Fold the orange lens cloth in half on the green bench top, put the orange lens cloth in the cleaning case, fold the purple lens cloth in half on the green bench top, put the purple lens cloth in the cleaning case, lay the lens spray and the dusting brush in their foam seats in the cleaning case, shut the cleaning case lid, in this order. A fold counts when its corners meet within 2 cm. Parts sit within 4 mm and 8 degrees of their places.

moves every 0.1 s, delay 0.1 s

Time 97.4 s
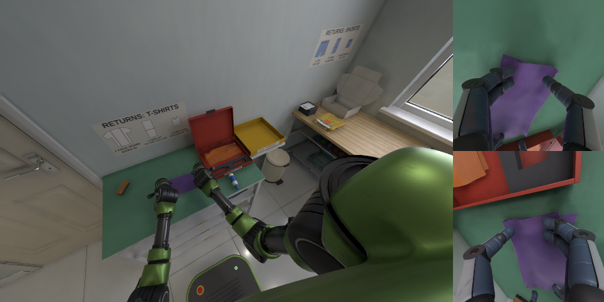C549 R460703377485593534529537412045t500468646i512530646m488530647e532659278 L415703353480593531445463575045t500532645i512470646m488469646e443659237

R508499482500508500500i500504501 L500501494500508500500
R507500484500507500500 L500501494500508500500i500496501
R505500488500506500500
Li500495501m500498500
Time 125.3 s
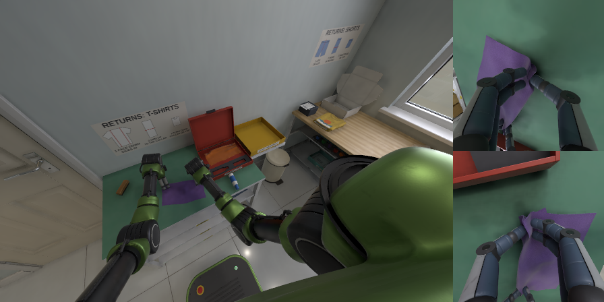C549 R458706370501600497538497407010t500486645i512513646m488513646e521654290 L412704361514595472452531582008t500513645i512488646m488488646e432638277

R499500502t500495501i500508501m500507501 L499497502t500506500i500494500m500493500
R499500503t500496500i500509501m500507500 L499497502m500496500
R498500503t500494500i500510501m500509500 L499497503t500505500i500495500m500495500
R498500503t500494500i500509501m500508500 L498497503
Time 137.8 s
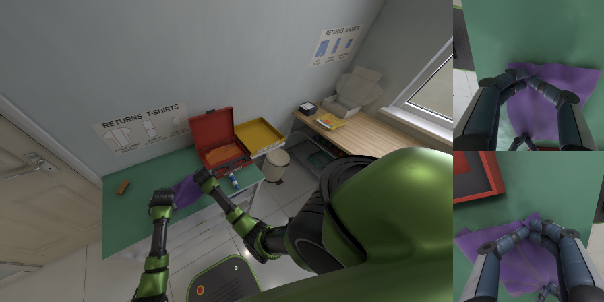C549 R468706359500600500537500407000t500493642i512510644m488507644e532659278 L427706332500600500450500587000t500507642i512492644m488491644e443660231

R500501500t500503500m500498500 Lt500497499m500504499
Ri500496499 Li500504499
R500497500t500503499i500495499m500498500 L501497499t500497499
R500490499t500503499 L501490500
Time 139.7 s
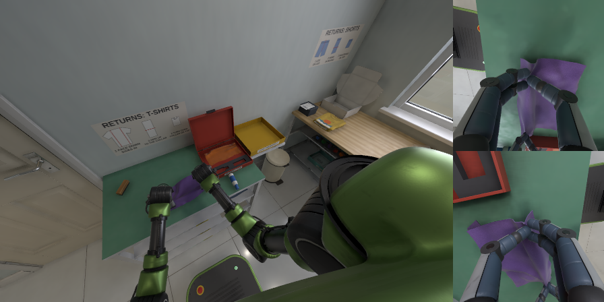C549 R468698359500600500537500407000t500495643i512507646m488504645e531659279 L427698332500600500450500586000t500506643i512494645m488493644e443660232

R501461494 L500461499
R501452493 L500452499
R501446492 L499446498
R501443492 L499443499
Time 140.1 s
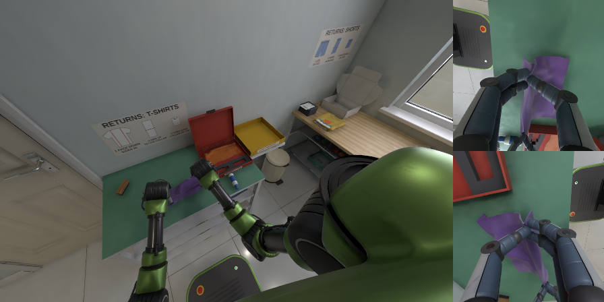C549 R468686357500600501537501407000t500495643i512507646m488504645e530659280 L427687332500600501450499586000t500506643i512494645m488493644e443659234

R501442492 L499442499
R502441491 L500441498
R503442490 L501442496
R506445485 L504444491
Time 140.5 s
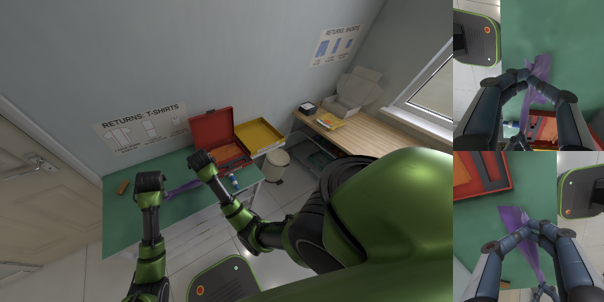C549 R469668355500600501537501407000t500496643i512507646m488504645e527657283 L427668332500600501450499586000t500506643i512494645m488493644e442658241

R510449477 L508449483
R515460466 L514460471
R520473457 L519474461
R523487452 L523487453499500500500
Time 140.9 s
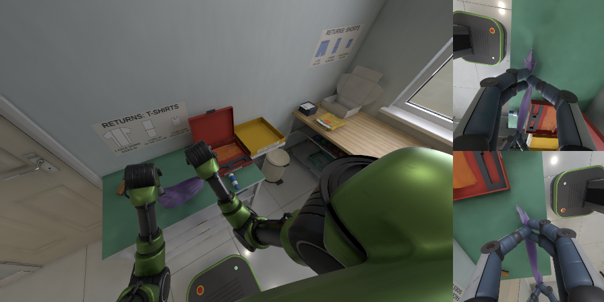C549 R472653347500600501537501407000t500496643i512507646m488504645e523656286 L429653326500600501450499586000t500506643i512494645m488493644e442656247

R525497450 L524497451
R522501455 L522501455
R519503463 L518503463
R513502475 L513502475
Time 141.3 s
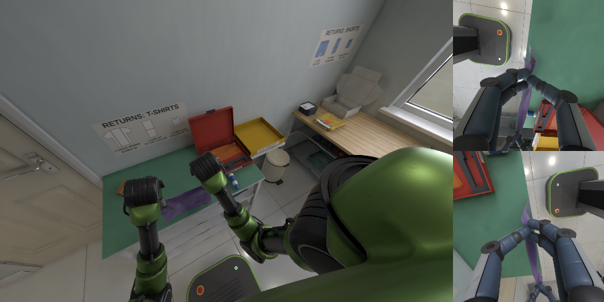C549 R478651333500600501537501407000t500496643i512507646m488504645e529659279 L436652312500600501450499586000t500506643i512494645m488493644e444659239

hold
R503500494
R501500498 L501500498
hold
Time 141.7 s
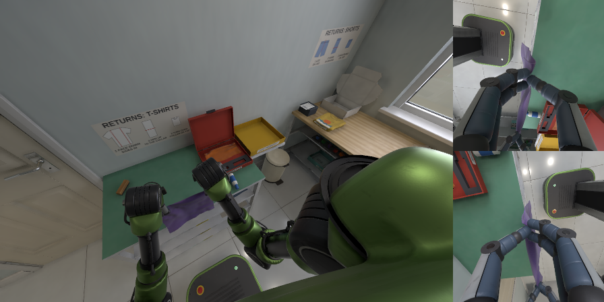C549 R481652328500600500537500407000t500496643i512507646m488504645e532660275 L438652307500600500450500586000t500506643i512494645m488493644e445660234

hold
hold
hold
hold
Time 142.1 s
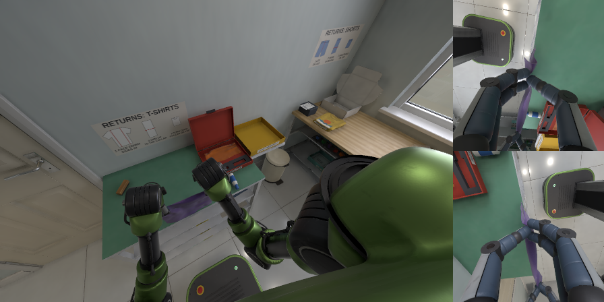C549 R481652328500600500537500407000t500496643i512507646m488504645e532660274 L438652307500600500450500587000t500506643i512494645m488493644e445660233

hold
hold
hold
hold
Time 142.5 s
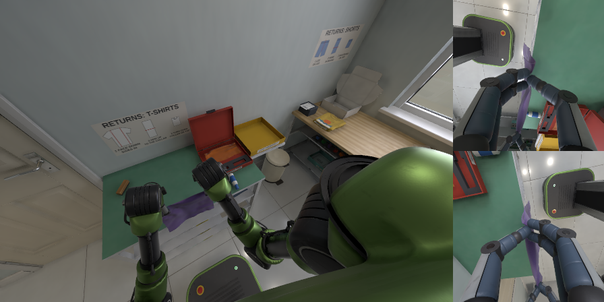C549 R481652328500600500537500407000t500496643i512507646m488504645e532660274 L438652307500600500450500587000t500506643i512494645m488493644e445660233

hold
hold
hold
hold
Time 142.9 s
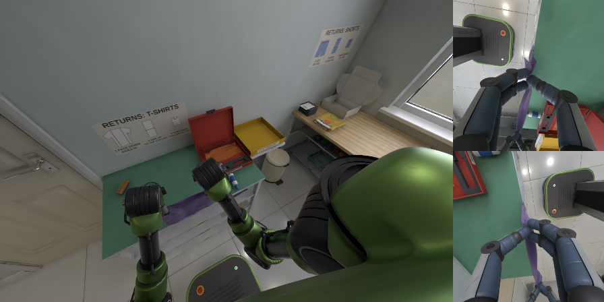C549 R481652328500600500537500407000t500496643i512507646m488504645e532660274 L438652307500600500450500587000t500506643i512494645m488493644e445660234

hold
hold
hold
hold
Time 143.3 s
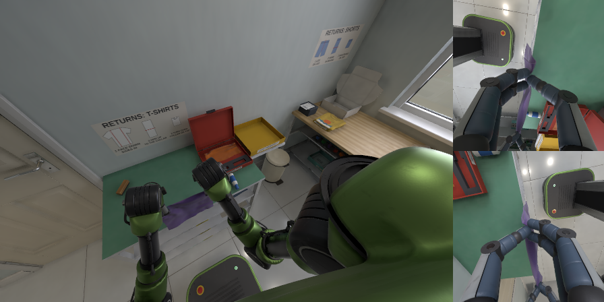C549 R481652328500600500537500407000t500496643i512507646m488504645e532660274 L438652307500600500450500587000t500506643i512494645m488493644e445660233

hold
hold
hold
hold
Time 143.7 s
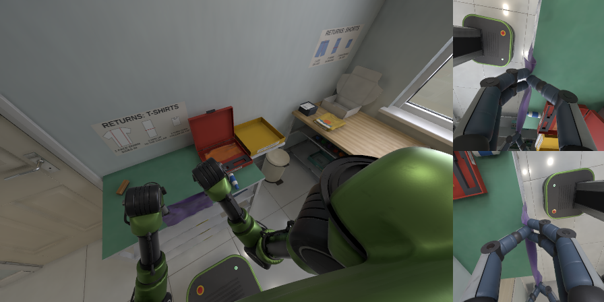C549 R481652328500600500537500407000t500496643i512507646m488504645e532660274 L438652307500600500450500587000t500506643i512494645m488493644e445660233

hold
hold
hold
hold
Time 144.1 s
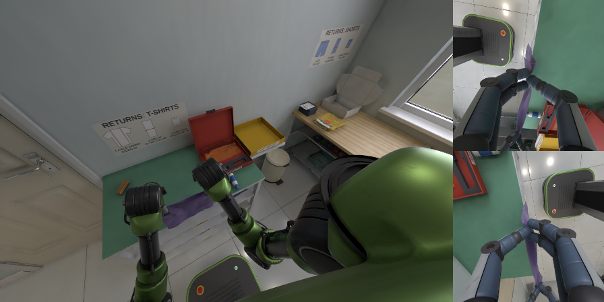C549 R481652328500600500537500407000t500496643i512507646m488504645e532660274 L438652307500600500450500587000t500506643i512494645m488493644e445660233

hold
hold
hold
hold
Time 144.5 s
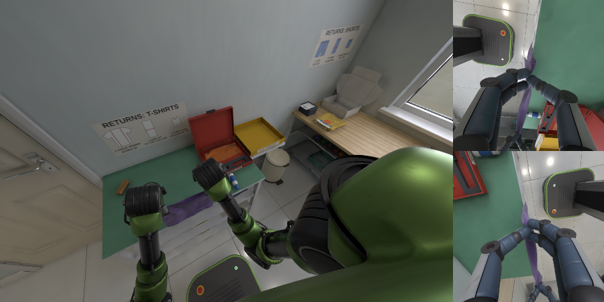C549 R481652328500600500537500407000t500496643i512507646m488504645e532660274 L438652307500600500450500587000t500506643i512494645m488493644e445660233

hold
hold
hold
hold
R501508497 L501509497
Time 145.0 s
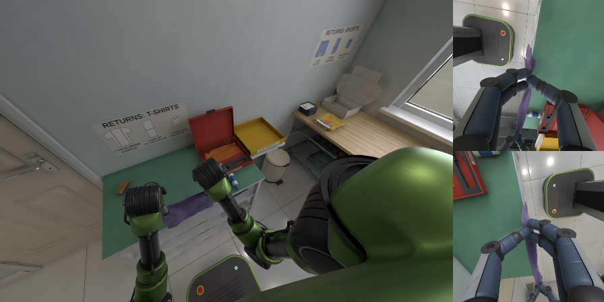C549 R481652328500600500537500407000t500496643i512507646m488504645e532660274 L438652307500600500450500587000t500506643i512494645m488493644e445660233

R502519496 L502519496
R503534495 L503535495
R501544497 L501544498
R495545511 L494544511
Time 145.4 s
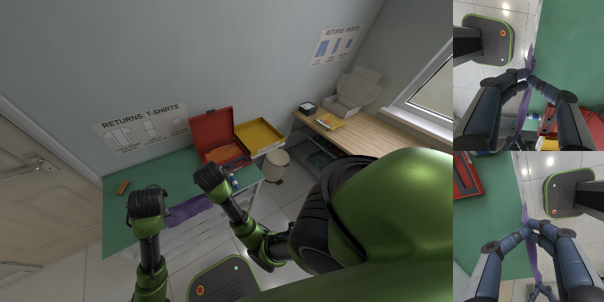C549 R481657327500600500537500407000t500496643i512507646m488504645e536660271 L439657306500600500450500586000t500506643i512494645m488493644e445660229

R486539527 L486538527
R479530542m500496498 L479530542
R475525550 L475525550
R474521553 L473521552
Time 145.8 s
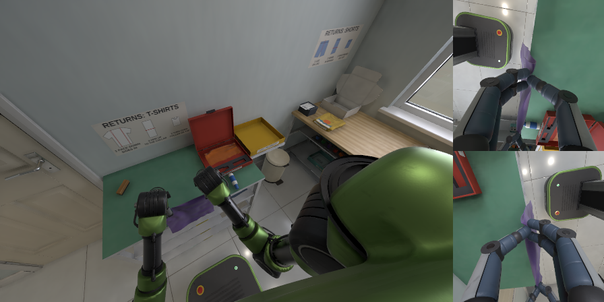C548 R478670334500600500537500407000t500496643i512507646m488504645e538661270 L435670313500600500450500587000t500506643i512494645m488493644e444661226

R474519552 L473519552
R474517552 L474517552
R473517552 L474517552
R473517553 L473517553
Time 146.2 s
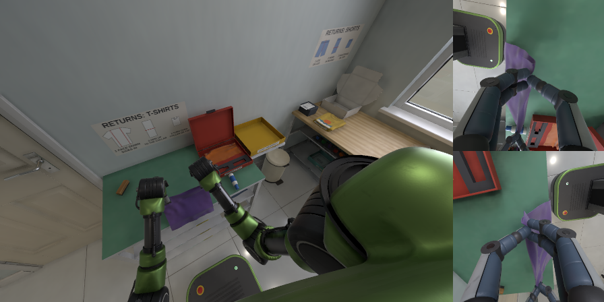C549 R470677350501600499537499407000t500496643i512507646m488504645e530659279 L427677329500600499450501586000t500506643i512494645m488493644e443659237

R473517553 L473517553
R474517552 L473517552
R475516550 L475516550
R478513542 L478513542
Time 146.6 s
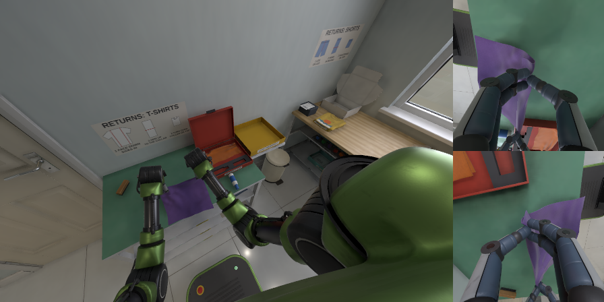C549 R462683367501600499537499407000t500496643i512507646m488504645e522655290 L419683346500600499450501586000t500506643i512494645m488493644e440655251

R483510533 L483509533
R489505520 L490505521
R496502509 L495502509
R502500496 L502500496
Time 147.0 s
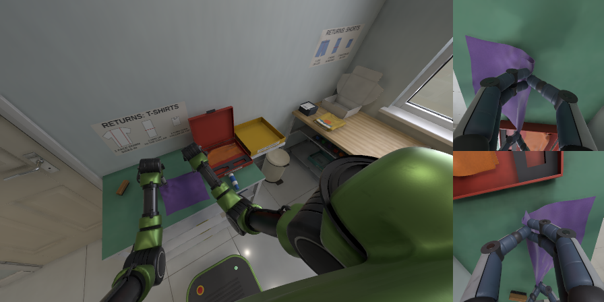C549 R456687379501600499537499407000t500496643i512507646m488504645e516650298 L413687358500600499450501587000t500506643i512494645m488493644e437650260

R507500487 L507500486
R512504476 L512504476
R515510469 L515511469
R517520467 L516520467
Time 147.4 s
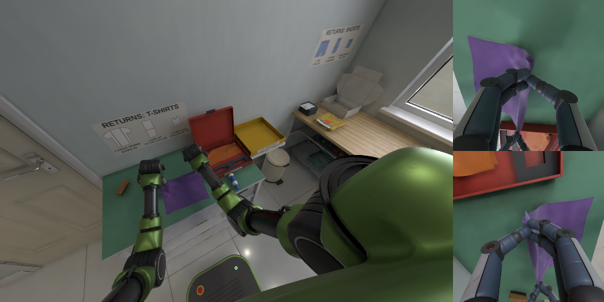C549 R457687377500600500537500407000t500496643i512507646m488504645e518651296 L414688356500600500450500586000t500506643i512494645m488493644e438652258

R516527468 L516527469
R514532472 L515531473
R512532476 L512532476
R510529481 L510529480
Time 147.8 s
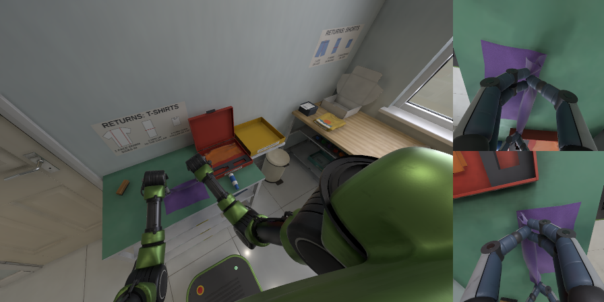C549 R462695367500600500537500407000t500496643i512506646m488504645e524656287 L419695347500600500450500586000t500506643i512494645m488493644e440656247

R508524485 L508524484
R506515489 L505515490
R503507494i500494498 L503507494
hold
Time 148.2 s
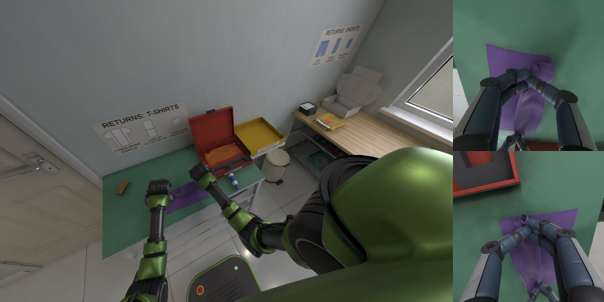C549 R464703362500600500537500407000t500496643i512506646m488504645e528658282 L422703341500600500450500586000t500506643i512494645m488493644e442658241

hold
Rt500505498
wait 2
Lt500496499i500504499
Rt500501500i500498499m500501500 Lt500499500i500501500m500501500
R500500499t500495502i500503500m500505501 Lt500504502i500497501m500497502
Rt500493503i500505501m500507502 Lt500506502i500496501m500496502
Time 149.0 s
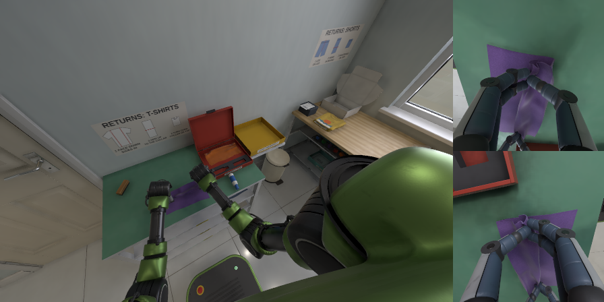C549 R465704362500600500537500407000t500495643i512506646m488504645e529658281 L422704341500600500450500586000t500506643i512493645m488493645e442658240

Rt500492503i500505501 Lt500506503i500495502m500496502
Rt500495501 Lt500504502i500497501
Rt500495500i500504500m500505500 Lt500504501i500496501m500496501
R501499499m500504500
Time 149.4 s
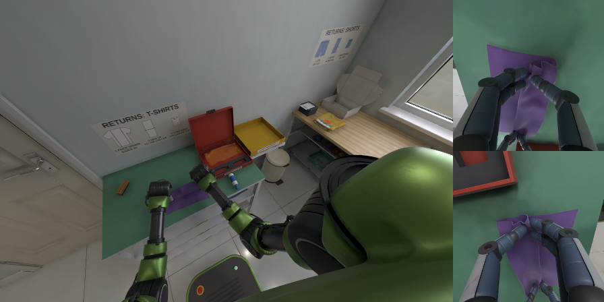C549 R464704362500600500537500407006t500488646i512511647m488510646e529658281 L422704341500600500450500586006t500512646i512489647m488489647e442658240

R501498499 L501498499m500497500
hold
Rt500497500i500504500m500504500 Lt500504500i500496500m500496500
Rt500497500 Lm500497500
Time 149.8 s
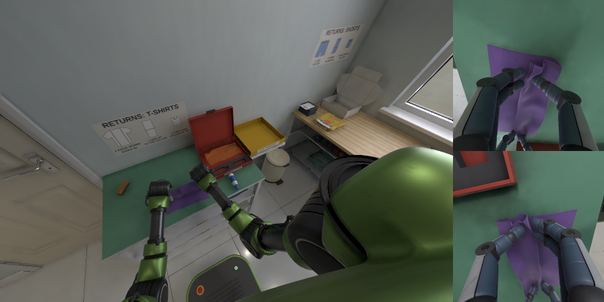C549 R465703362500600500537500407012t500485645i512513646m488514646e529658281 L422704341500600500450500586011t500515646i512486647m488486647e442658240

R500499499
hold
Rt500496500i500504500m500503500 Lt500503500i500497500m500496500
R500498499i500503500m500503500 L500498500
hold
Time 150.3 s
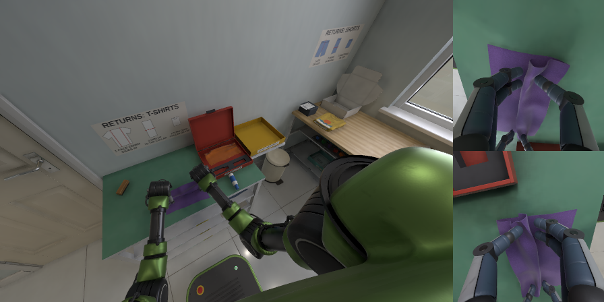C549 R465703362500600500537500407019t500482645i512517646m488517646e529658281 L422703341500600500450500586019t500519646i512483647m488483647e442658240

hold
Rt500497500i500504500m500504500 Lt500503500i500496500m500497500
hold
Ri500503500
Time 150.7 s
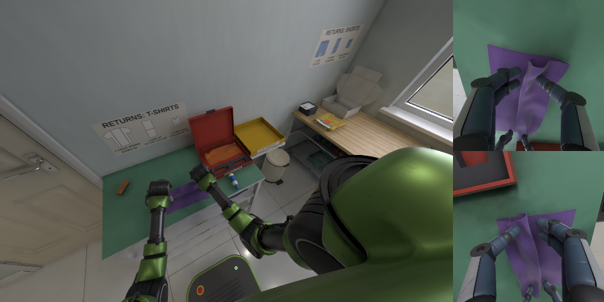C549 R464703361500600500537500407026t500478646i512521646m488521646e529658281 L422703341500600500450500586026t500522646i512479647m488479647e442658240

Rm500501500
hold
L500499499
Rt500497500i500503500m500503500 Lt500504500i500497500m500496500
R501498499 L500498499
Rt500497500
L501498499
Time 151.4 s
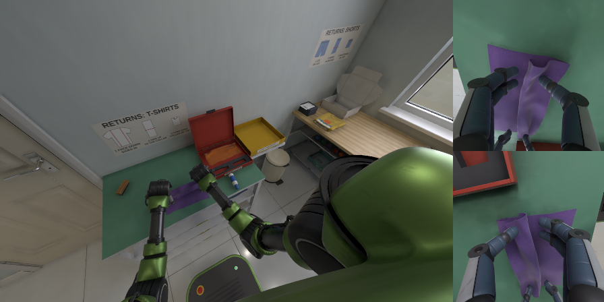C549 R465703361500600500537500407033t500474646i512525647m488525646e529658281 L422703341500600500450500586034t500526646i512475647m488475647e442658240

R500496500 L501496499
R500489500 L501489499
R498481503 L499481502
R495474509 L496474509
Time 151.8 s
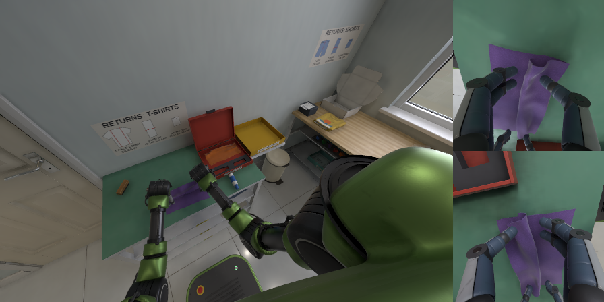C549 R465702362500600500537500407036t500473646i512526647m488526646e529658281 L422702341500600500450500586036t500527646i512474647m488474647e442658240

R493472514 L492472515
R491474518 L490474518
R492480517 L491480517
R495487511 L494487510
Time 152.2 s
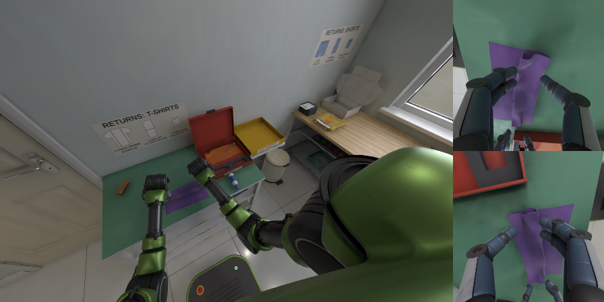C549 R463694365500600500537500407036t500473646i512526647m488526646e526657286 L420694345500600500450500586036t500528646i512474647m488474647e441657246

R498493505
hold
hold
hold
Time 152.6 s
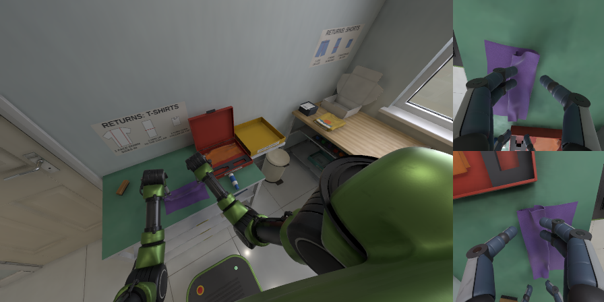C549 R461691368500600500537500407036t500473646i512526647m488526646e523655288 L419691347500600500450500587036t500528646i512474647m488474647e440656249

R498505501t500503500i500498500m500498500 L499505501t500497500i500503500m500503500
R495512503 L497512502t500496499i500504499m500503499
R492521505t500506498i500495499m500495499 L495521503i500502500
R491527506t500502500i500499500m500499500 L493527504t500499500m500502500
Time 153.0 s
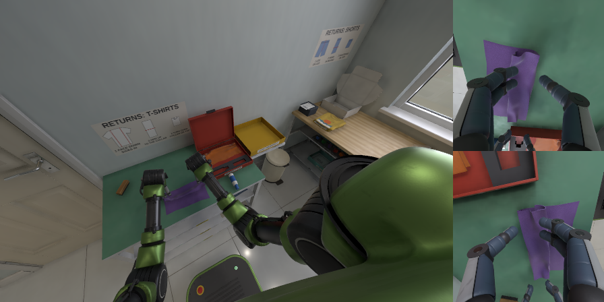C549 R461692369500600500537500407033t500475646i512525647m488525646e523655289 L418692348500600500450500586033t500526646i512476647m488475647e440655249

R492529505t500505499i500496499m500496499 L494529503
R494528504t500498501i500500501m500500501 L496528502
R497524502 L498524500
R499519500 L500520499
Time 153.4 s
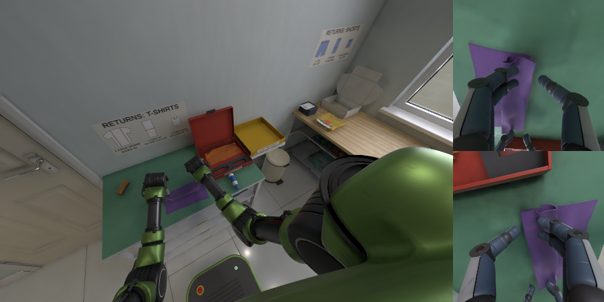C549 R458701371500600500537500407026t500479645i512522646m488522646e522654290 L416701349500600500450500586031t500525646i512476647m488477647e439655249

R500512499t500499500 L500512499
hold
Li500501500
Ri500501500
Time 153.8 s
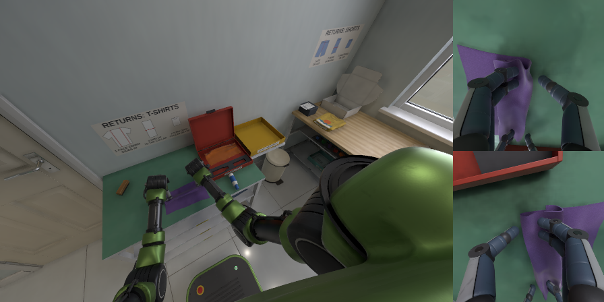C549 R458706371500600500537500407030t500476645i512523647m488523647e522654290 L416706349500600500450500587030t500525646i512477647m488478647e439656249

Rm500501500 Lm500499500
hold
Ri500501500
Rm500501500 Li500501500
R501502498t500501500i500499500m500499500 L501502499t500497499i500502500m500501500
Rt500505499i500496499m500496499 L501502498t500494498i500505499m500504499
R502502496t500505500i500496500m500496500 L502503497t500495500i500505500m500505500
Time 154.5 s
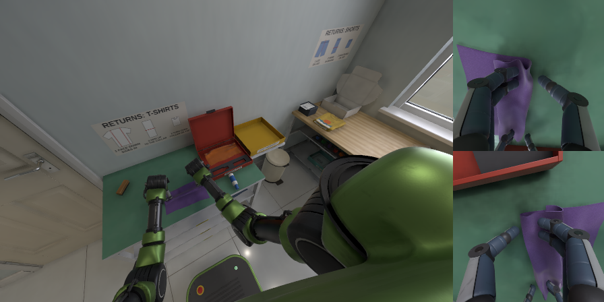C549 R458706371500600500537500407029t500476645i512523646m488523646e521654290 L416706349500600500450500586029t500523645i512477647m488478646e439655249

R502502496m500496500 L502502496t500501500i500501500m500499500
R502502496t500503501i500497501m500497501 L502502496t500498500i500502500m500502500
R502502496t500503501i500497501m500496501 L502502496t500498501i500502501m500502501
R502502495t500505500i500497501 L502502495t500496500i500503501m500503501
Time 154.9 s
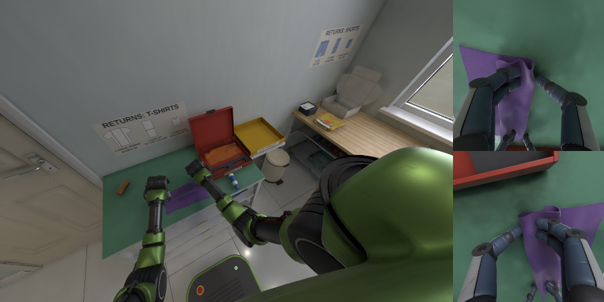C549 R458706370500600500537500407021t500481646i512519646m488518646e522655290 L416706349500600500450500586022t500520645i512480646m488481646e439656248

R503503495i500496500m500495500 L502502495t500496500i500503501m500503501
R503503495t500506499i500496500m500495500 L502503495t500495500i500504501m500504501
R503503495t500502499i500496500m500495500 L502503495t500495500i500504500m500504500
R503503494i500496501m500495500 L502503495t500496500i500504500m500504500
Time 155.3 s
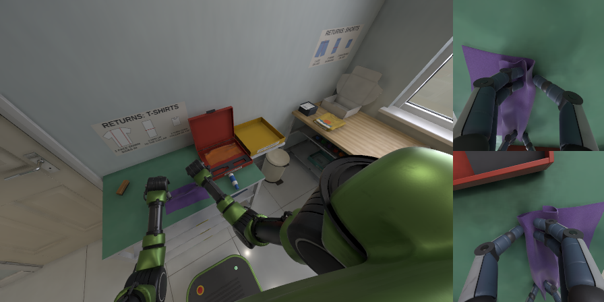C549 R458706370500600501537501407014t500484646i512515646m488514647e523655289 L417706347500600500450500586013t500515645i512485646m488486646e440656247

R503504494i500496501m500494500 L502503495t500495500i500504500m500504500
R503504494t500501500i500495500m500494500 L501503495t500495500i500503501m500503501
Rt500500501i500495500m500494500 Lt500495500i500503501m500503501
Ri500495500m500494499 Lt500495500i500503501m500503501
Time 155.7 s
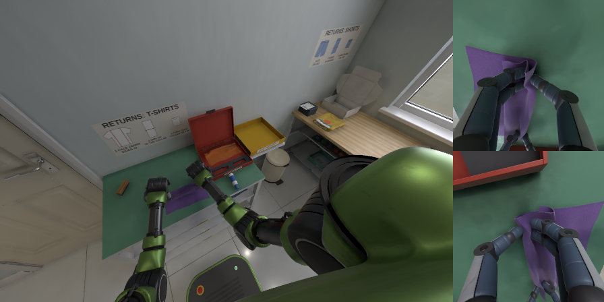C549 R459706369500600501537501407010t500483646i512510647m488509647e523656288 L417706346500600500450500586004t500511646i512490646m488491646e440657246

Rt500501500i500495500m500493499 L500503498t500498500i500504501m500504501
R500501499i500495500m500493499 L500500499i500504500m500505500
R500494500i500494499m500498499 L499493500i500505500m500506500
R499487501 L498486501i500500499m500506500
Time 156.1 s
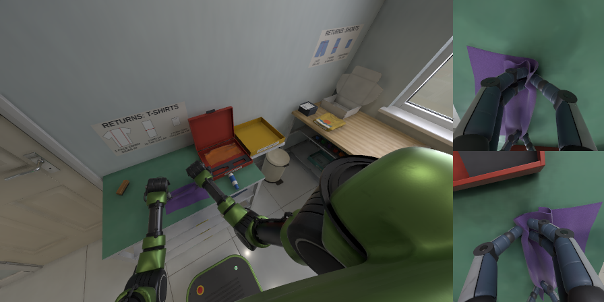C549 R459705368500600501537501407007t500481646i512505647m488506648e523656288 L417706346500600500450500586001t500511647i512492647m488494647e440657246

R499481502t500505498i500498499m500496498 L498480502t500495498i500502499m500502499
R499480502t500508497i500497498m500493498 L499480502t500491496i500505498m500504497
Rt500511496i500495497m500491497 Lt500487494i500508497m500507495
Ri500494497m500492497 L501493500t500487494i500508497m500509496
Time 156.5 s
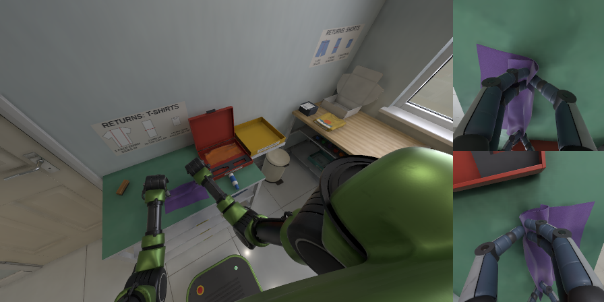C549 R459700368500600500537500407000t500486645i512502646m488502646e523655288 L417700347500600500450500586000t500508646i512494646m488495647e440656246

R500497499
hold
L500499499
Rt500508497
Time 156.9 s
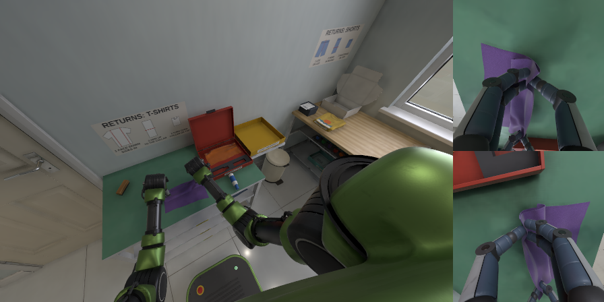C549 R459699369500600500537500407000t500487644i512502645m488501646e523655288 L417699347500600500450500586000t500508645i512494646m488495647e440656247

Rm500493497
R501498499 L501498498
R503492496 L502492496
R506483492 L505483493
R511470486 L509470488
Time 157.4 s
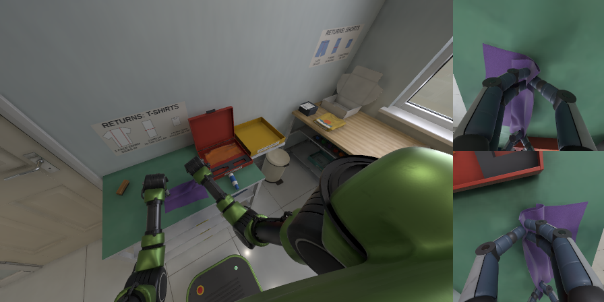C549 R459698368500600500537500407000t500487644i512501645m488501646e523655288 L418698346500600500450500586000t500508645i512494646m488495647e440656247

R515459480t500508497 L513459483
R521452470 L519452473
R525452460 L523452463
R529461449 L528461451
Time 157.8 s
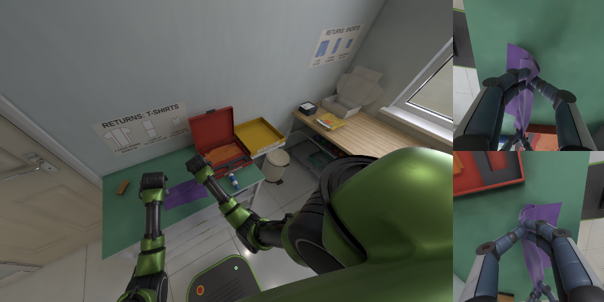C549 R464686361500600501537501407000t500487644i512501645m488501646e526657285 L422686341500600501450499587000t500508645i512494646m488495647e441657244

R532470442 L530470443
R534478437i500494498 L532479437
R534483435 L533484435
R532493438t500508497 L531494437
